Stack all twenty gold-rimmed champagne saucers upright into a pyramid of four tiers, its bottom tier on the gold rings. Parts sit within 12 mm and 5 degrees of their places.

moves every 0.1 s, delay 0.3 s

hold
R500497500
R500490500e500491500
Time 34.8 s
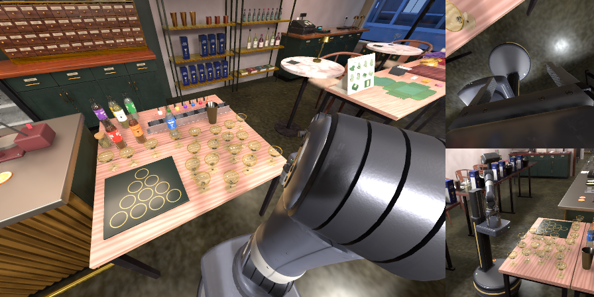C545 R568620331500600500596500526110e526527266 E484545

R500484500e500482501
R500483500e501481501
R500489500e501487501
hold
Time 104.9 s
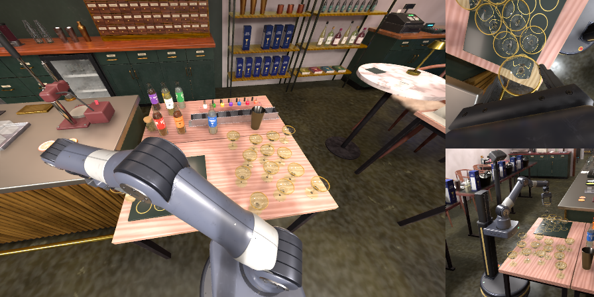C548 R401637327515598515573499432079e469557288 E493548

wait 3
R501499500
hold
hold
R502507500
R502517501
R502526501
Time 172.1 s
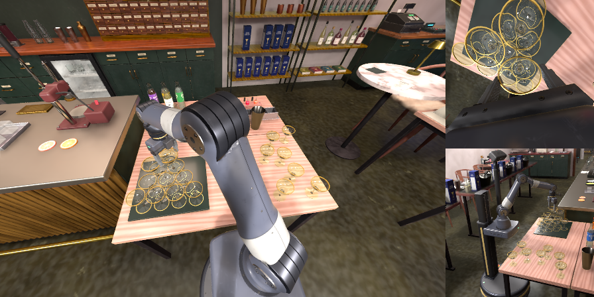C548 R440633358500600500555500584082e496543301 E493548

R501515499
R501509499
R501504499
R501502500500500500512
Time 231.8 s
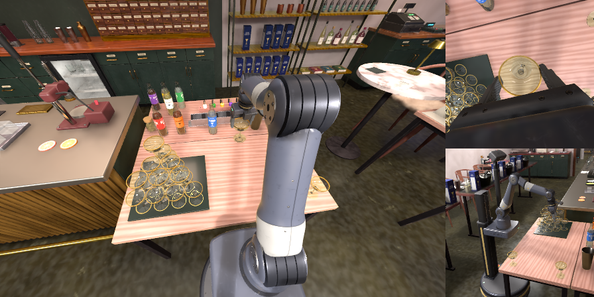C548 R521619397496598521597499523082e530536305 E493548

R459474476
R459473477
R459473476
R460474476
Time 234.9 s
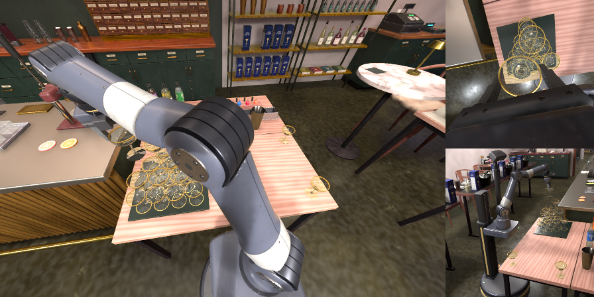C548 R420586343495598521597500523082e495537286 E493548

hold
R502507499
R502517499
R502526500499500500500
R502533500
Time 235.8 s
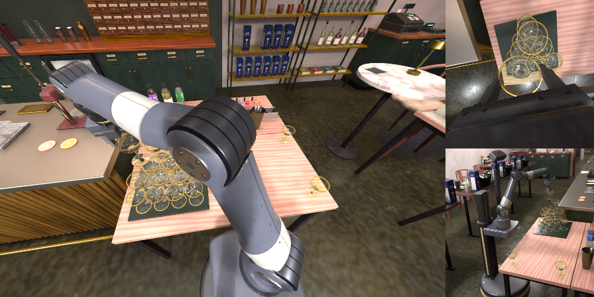C548 R421597343495598520597500523082e496537286 E493548

R501516499
R501509499
R502505499
R501503500500500500512
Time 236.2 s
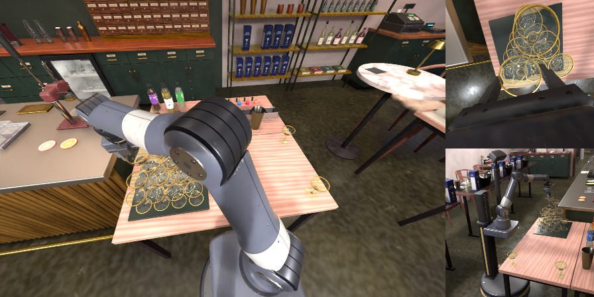C548 R421614343495598520597500523082e494538287 E493548

hold
R501500500
hold
hold
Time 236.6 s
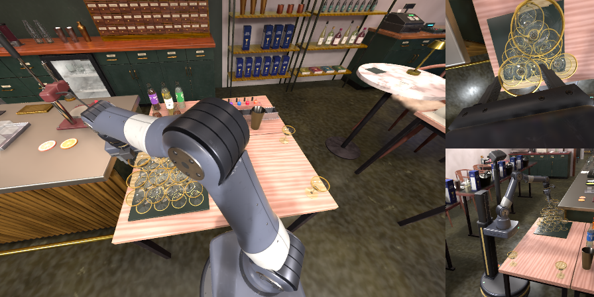C548 R421617343495598520597500523084e494538288 E493548

hold
R501491499
R502483499
R508473500
R516468500500499500504
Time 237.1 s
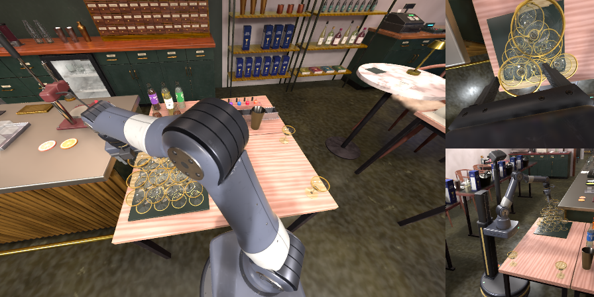C548 R421617343495598520597500523094e493538288 E493548

R531472500
R545483500500499500500
R553491501499499500500
R554497501499498499500
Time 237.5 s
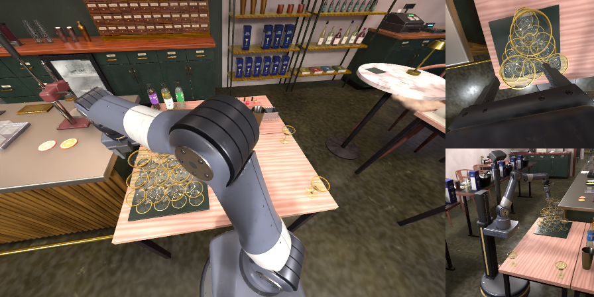C548 R424607343495598520597500524098e498536286 E493548

R554501501499497499500
R554503500498497499500
R554507500498498499500
R554510501499497499500
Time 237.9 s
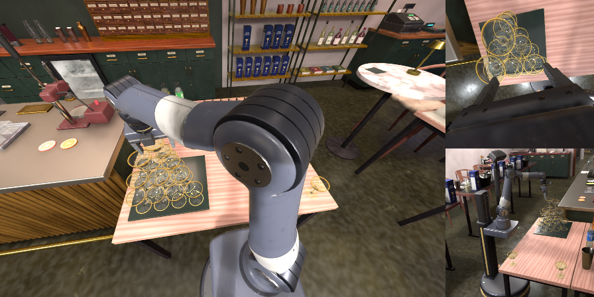C548 R444602343495598519597500526098e513529279 E493548

R554513501499497499500
R552516500499497499500
R552517500499497499500
R551517501499497498500
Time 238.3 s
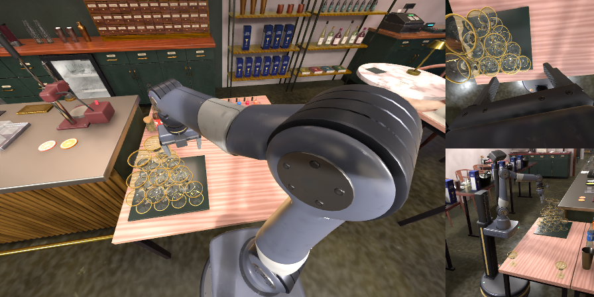C548 R468605343495598517595500531098e526527272 E493548

R551517501498498498500
R551517501498498499500
R551517501499497499500
R550517501499497499500
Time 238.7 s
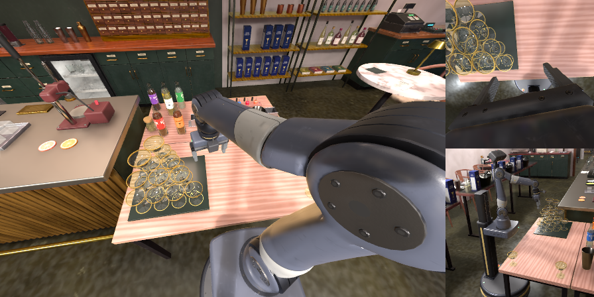C548 R490612343495599515594499535098e532526265 E493548

R552517501499497499500
R551517501499497498500
R551517501499497498500
R551517502498497498500
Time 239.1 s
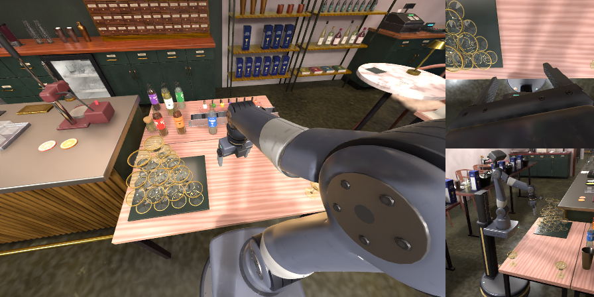C548 R512620343495599512592500539098e533526261 E493548

R551517502
R552517502499498499500
R551517502499497499500
R552517502499497498500
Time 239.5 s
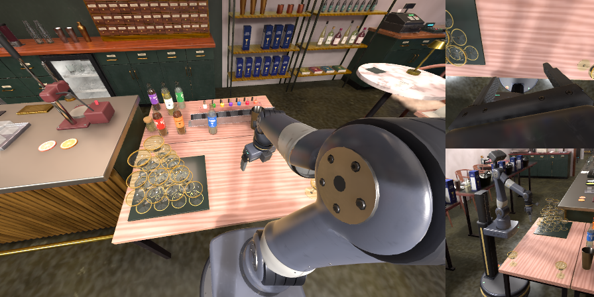C548 R535628343496599509590499543098e533526265 E493548

R552517502499497498500
R552517502498497498500
R551517502498497498500
R552518502498497499500
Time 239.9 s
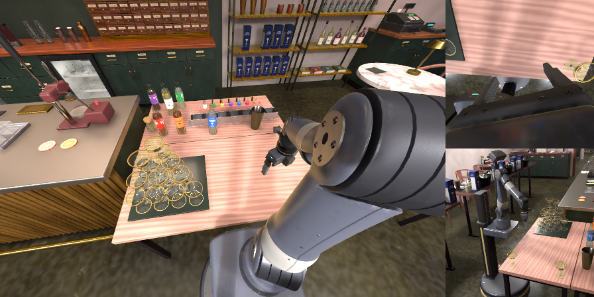C548 R557635343496600508588500547098e536527274 E493548

R551517502499497499500
R551517503499497498500
R552517503499497498500
R551517502499497498500
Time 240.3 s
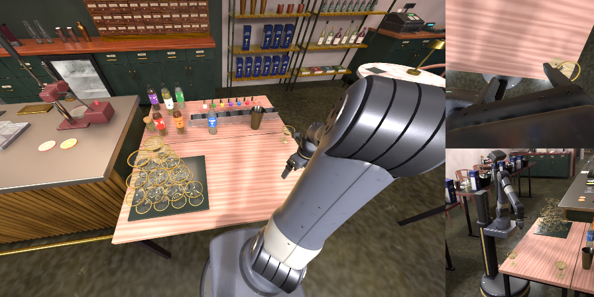C548 R579643343497600505586500551098e546530285 E493548

R550519502498497498500
R548522502498497499500
R538526502499497499500
R525526501499498499500
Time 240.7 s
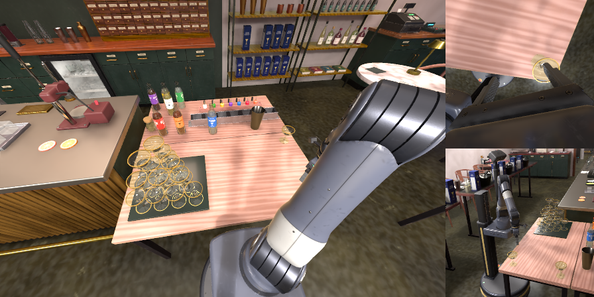C548 R601651343498600503583500555098e559535294 E493548

R514521501499498499500
R508515500
R503508500
R500503500500500499500
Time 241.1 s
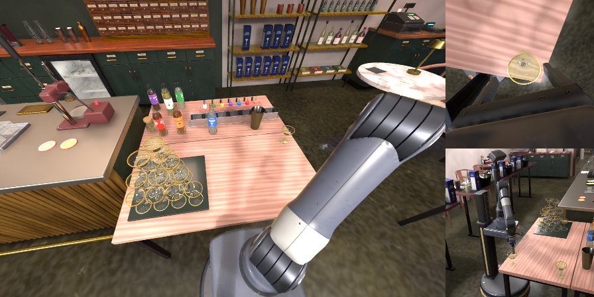C548 R618661343499600500581501558098e572544301 E493548

R499500500
hold
hold
hold
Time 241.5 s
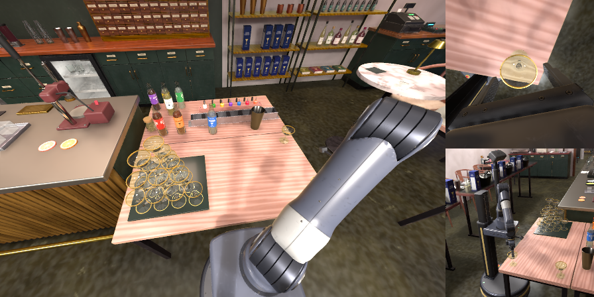C548 R620666343500600500580500559098e575547303 E493548

hold
R498500499
hold
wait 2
R499506498
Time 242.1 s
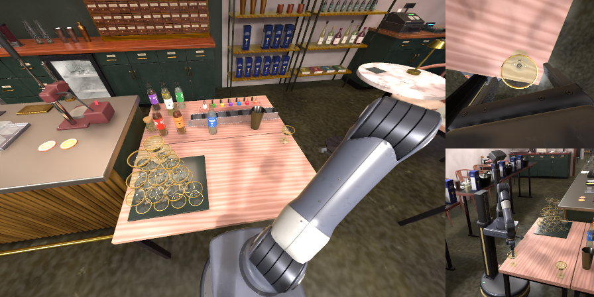C548 R619666343500600500580500559098e575547303 E493548

R499513496500500500497
R499514497
R499511498500500500497
R499506499
hold
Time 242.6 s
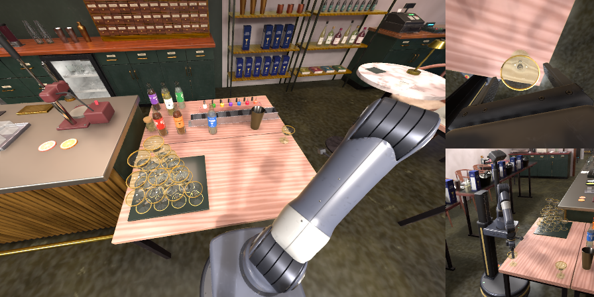C548 R619669342500600500580500559096e576548304 E493548

R500499500
R500499500500500500497
hold
R500500500500500500497
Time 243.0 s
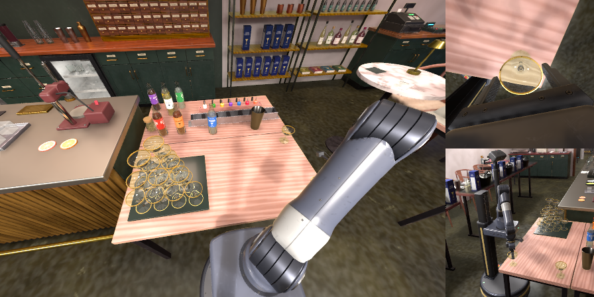C548 R619672342500600500580500559093e577549305 E493548

hold
R499499499500500500497
R499499499
R499499500501500500497
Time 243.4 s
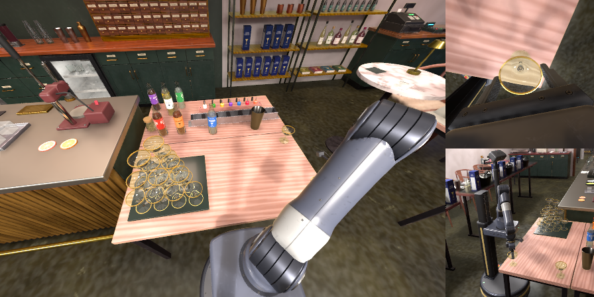C548 R619672342500600500580501559087e577550305 E493548

R500500500
hold
hold
hold
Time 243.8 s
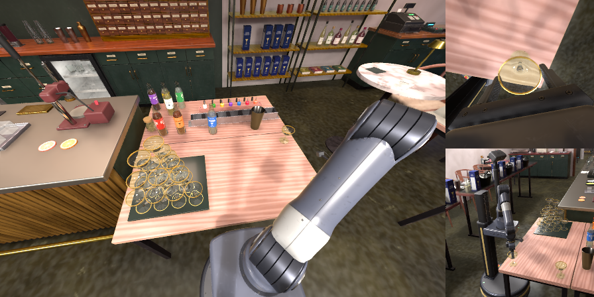C548 R619672342499600500580500559083e577549305 E493548

hold
R500492500
R499484500
R494473499
R488466499
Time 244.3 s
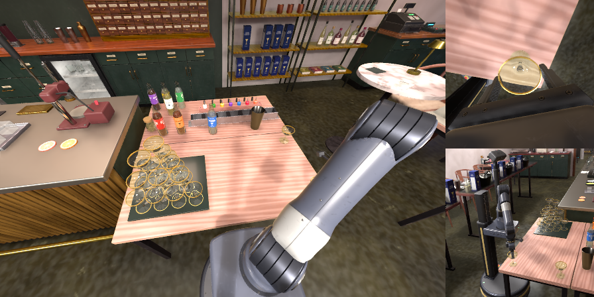C548 R619672342499600500580500559083e577549305 E493548

R476464500500499500500
R463467500499498500500
R455473499500498500500
R451479499500498500500
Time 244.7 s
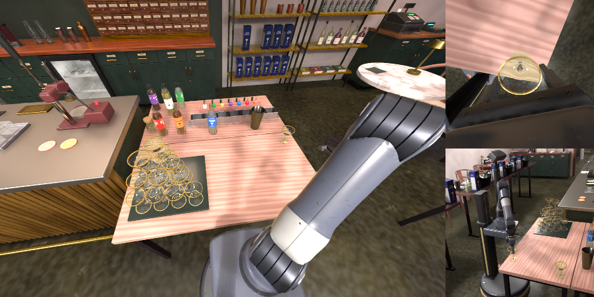C548 R616659342500600501580500559083e572544301 E493548

R449481500500497500500
R450482500500497500500
R450482499500497501500
R450482499500497501500
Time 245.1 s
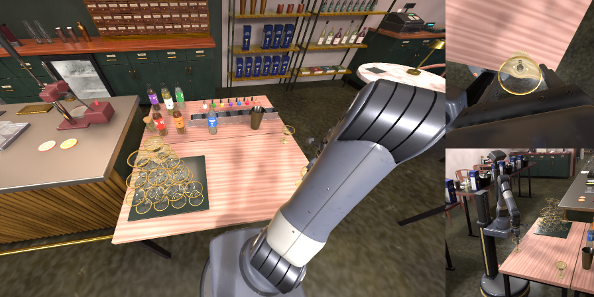C548 R596648342500600500578500562083e557535294 E493548

R450482500500497501500
R450481500500497501500
R450482500500497501500
R450482500500497500500
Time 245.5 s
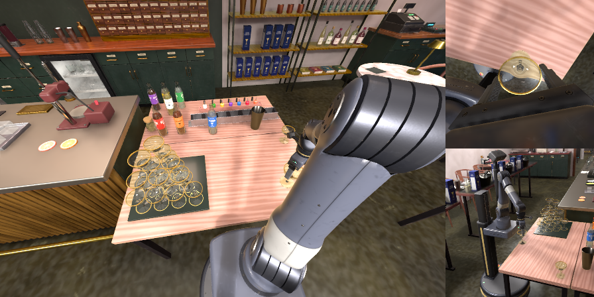C548 R574641343500600500575499566083e544529285 E493548

R450482500500497500500
R450481501500497501500
R450481501500497501500
R451482501500497501500
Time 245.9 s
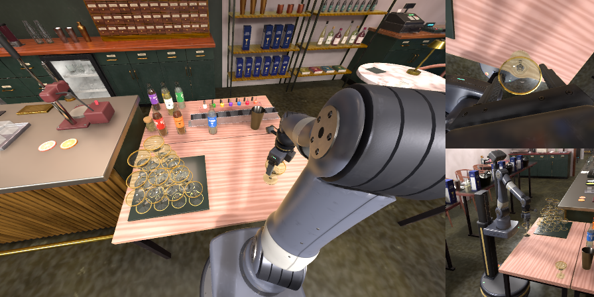C548 R552633343501600500572499569083e536527276 E493548

R449481501500496501500
R450482501500496501500
R450481501500497501500
R450481501499497501500
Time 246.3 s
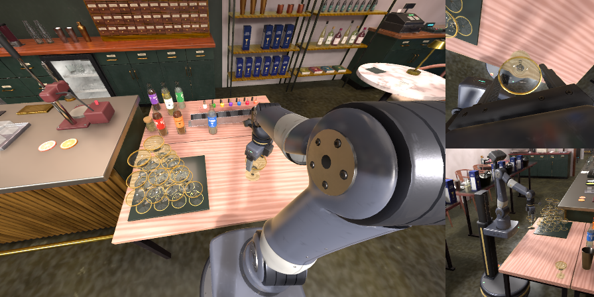C548 R530625344501600500569499572083e533526269 E493548

R450481501499497501500
R449482501500497501500
R449483501500497501500
R448484501500497501500
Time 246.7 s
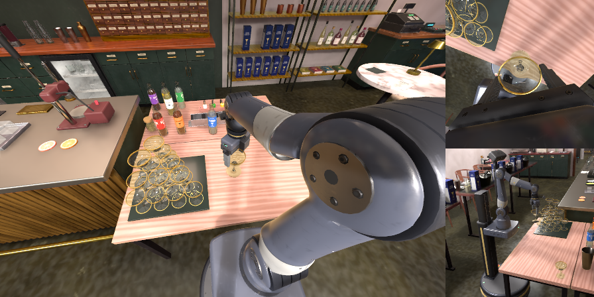C548 R509617344501600500565500576083e531526268 E493548

R448486501500497501500
R448488501500497501500
R448491501500497500500
R447492501500497500500
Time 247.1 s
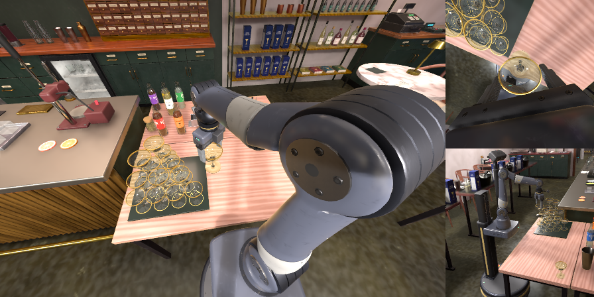C548 R486609344500600500562500579083e528526273 E493548

R447492500500497501500
R449493500500497501500
R456498500500497501500
R465503500500497501500
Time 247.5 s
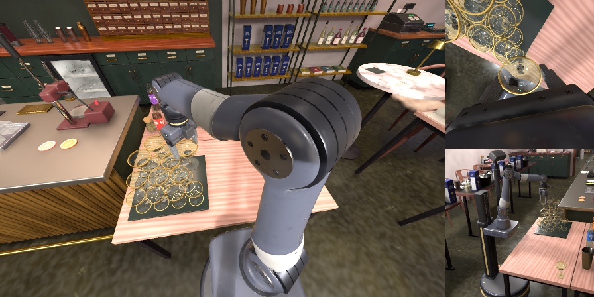C548 R463606345501600500558499581083e518529281 E493548

R475504500500497501500
R484503500
R493501500
hold
